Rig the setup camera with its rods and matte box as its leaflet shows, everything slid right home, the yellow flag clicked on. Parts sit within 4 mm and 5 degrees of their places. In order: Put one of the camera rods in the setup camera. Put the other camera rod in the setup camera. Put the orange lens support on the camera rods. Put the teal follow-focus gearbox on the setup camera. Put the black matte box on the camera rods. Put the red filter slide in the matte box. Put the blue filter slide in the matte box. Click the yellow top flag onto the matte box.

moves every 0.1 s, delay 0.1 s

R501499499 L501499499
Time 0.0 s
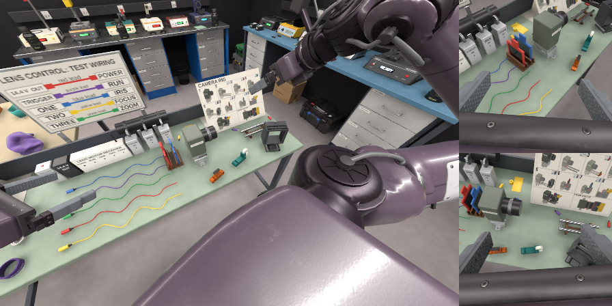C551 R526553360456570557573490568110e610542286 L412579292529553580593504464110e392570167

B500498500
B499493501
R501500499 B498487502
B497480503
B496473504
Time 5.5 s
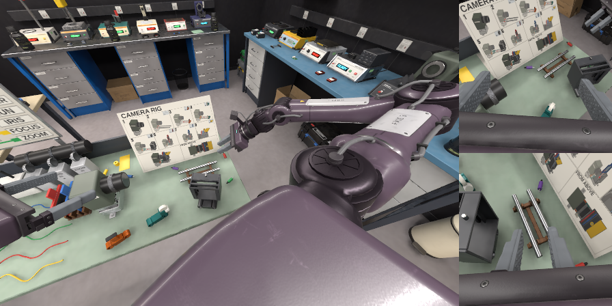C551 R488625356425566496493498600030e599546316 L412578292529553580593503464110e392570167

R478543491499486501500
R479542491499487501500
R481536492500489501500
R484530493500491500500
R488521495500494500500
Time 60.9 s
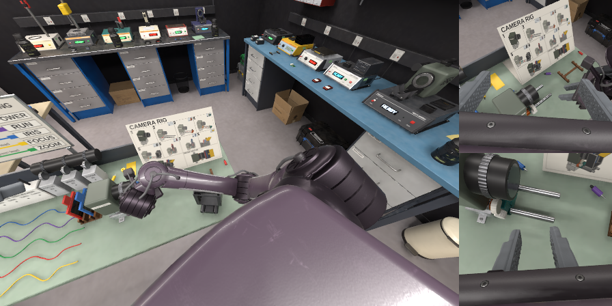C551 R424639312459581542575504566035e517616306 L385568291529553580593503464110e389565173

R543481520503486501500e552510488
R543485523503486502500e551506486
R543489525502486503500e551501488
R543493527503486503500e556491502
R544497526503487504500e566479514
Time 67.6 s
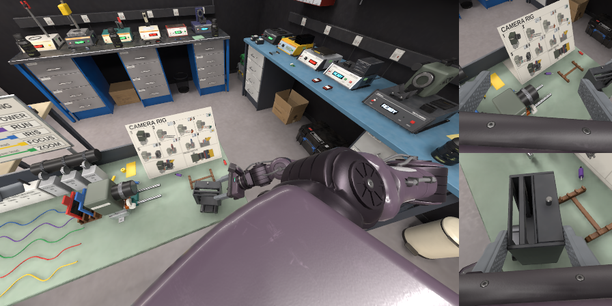C551 R487651322424564504506500600066e605575294 L384568291529553580593503464110e389565173

R498481499500501501500e502492502
R496482500500503501500e501500497
R490484502501506501500
R482486505501510501500
R474487507500514502500
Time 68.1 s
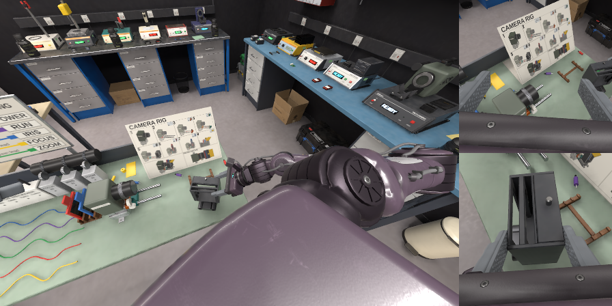C551 R484642323424565508510500599066e606571297 L384568291529553580593503464110e388565173

R469485508499516502500
R467484509499517501500
R467484510500518501500e470544509
R466484510500519502500
R465483508500519502500
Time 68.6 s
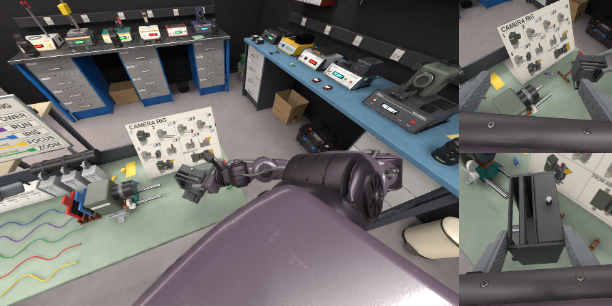C551 R468635328431565531541500591066e596588303 L384568291529553580593503464110e389565173

R469486505500516502500
R475490503499513502500
R479493503499512502500
R484496503500511501500
R490500502500510501500
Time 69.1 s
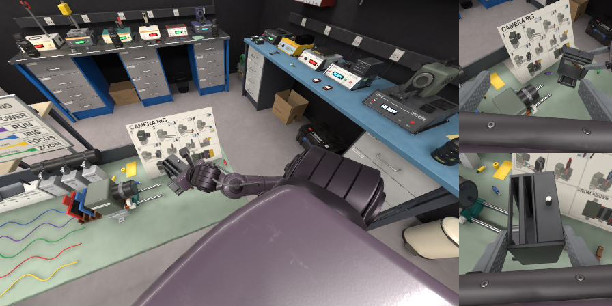C551 R452630332442564550566501575066e572606311 L384568291529553580593503464110e389565173

R492502500500509501500
R492502499500509501500
R492503498500509501500
R493504498500509501500
R494504499500509501500e453466526
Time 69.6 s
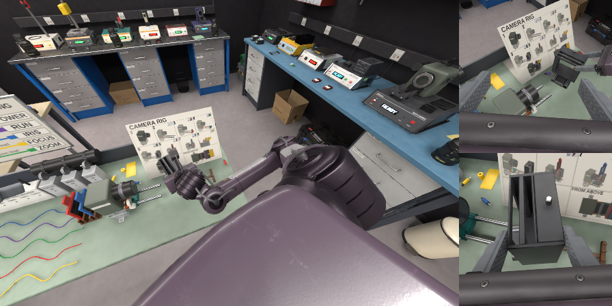C551 R447632332452565559578502562066e547597333 L385568290529553580593503464110e389565172

R494504499501509501500e461471518
R494507498501510500500e464479509
R493510497500512501500e464489501
R491511497500512501500e471499495
R492511496501510501500e479506491
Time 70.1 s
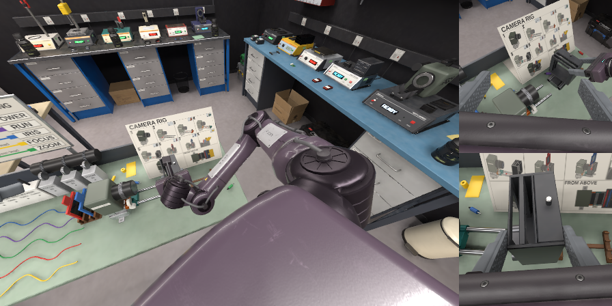C551 R443636332464564567589502546066e524582342 L385568290529553580593503464110e389565172

R492510496501506501500e486510491
R492509496500502501500e491514490
R495507496e495513491
Re499507495
R501499499
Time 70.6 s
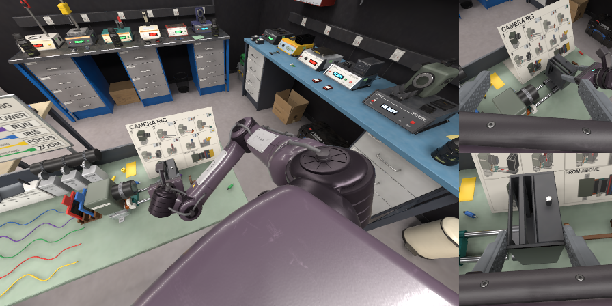C551 R438643331471564571593503536066e517586338 L385568290529553580593503464110e390565172

hold
R502499499501500500500
hold
R501498500
R501498499
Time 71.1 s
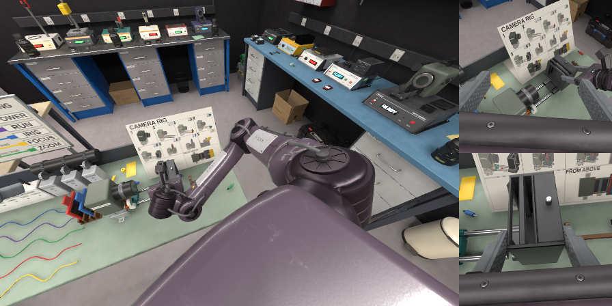C551 R437643330471564571593502536066e516586338 L385568290529553580593503464110e389565172

R499499498
R497499497501500501500
R496498497
R496498497
R497498497500500501500
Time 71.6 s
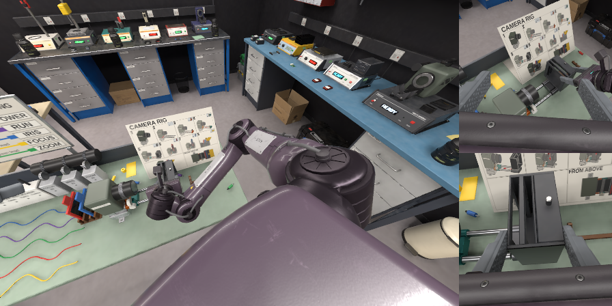C551 R436643330471564571593502536066e515586337 L385568290529553580593503464110e389565172

R497498497
R496498497
R495498497
R497499498
hold
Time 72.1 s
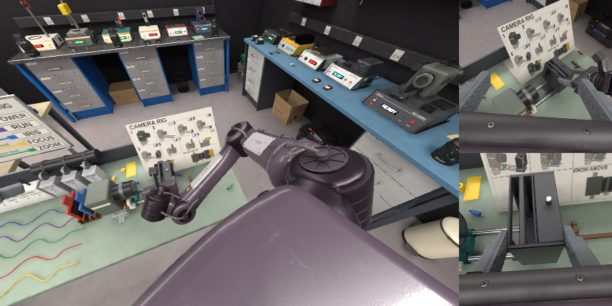C551 R433643328471564571593503536066e513588336 L385568290529553580593503464110e389565172

hold
R503498500
hold
hold
R502498500
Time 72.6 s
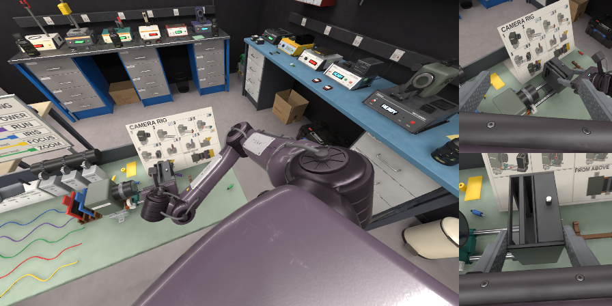C551 R433643328470564571593503536066e513588336 L385568290529553580593503464110e389565172

hold
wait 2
R493498496
R483497492
R477497490
R475497489
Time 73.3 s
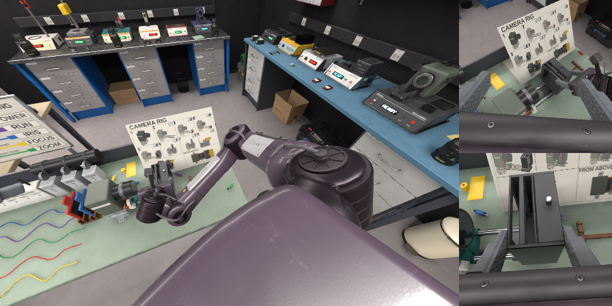C551 R429643327471564571593502536066e510590333 L385568290529553580593503464110e389565172

R474497489
R475497489
R479497490
R483497492
R489497495501500501500
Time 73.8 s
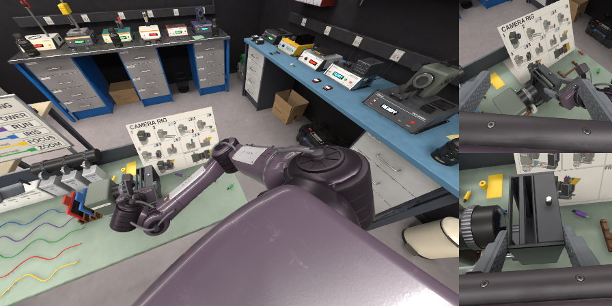C551 R415642321471564571593502536066e502595324 L385568290529553580593503464110e390565172

R494498497
R498498498
hold
hold
hold
